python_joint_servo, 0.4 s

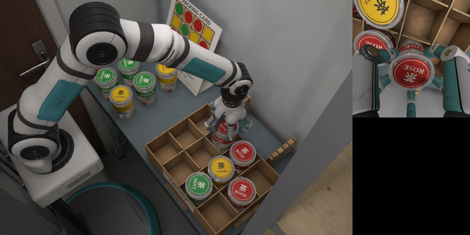R joints 22 33 100 0 47 -76, 570 -200 197, 0 0 -100, 58 81 0, 83, tips 0 -49 146, 47 -15 146, 29 40 147, -29 40 146, -46 -15 146. Torso joints 799. Base. Camera 121 -552 1155, 30 43 -85, 80 -60 -2
arm.servo_j([0.377, 0.584, 1.745, 0.005, 0.817, -1.329])
arm.gripper.move(0.083)
arm.move_thumb(0.000, -0.049, 0.146)
arm.move_index(0.047, -0.015, 0.146)
arm.move_middle(0.029, 0.040, 0.147)
arm.move_ring(-0.029, 0.040, 0.146)
arm.move_little(-0.046, -0.015, 0.146)
torso.move(0.799)
base.move(0.000, 0.000, 0.000)

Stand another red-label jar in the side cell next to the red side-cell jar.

arm.servo_j([0.378, 0.672, 1.749, 0.006, 0.721, -1.330])
arm.gripper.move(0.068)
arm.move_thumb(0.000, -0.038, 0.144)
arm.move_index(0.032, -0.010, 0.143)
arm.move_middle(0.020, 0.027, 0.143)
arm.move_ring(-0.019, 0.028, 0.143)
arm.move_little(-0.032, -0.010, 0.143)
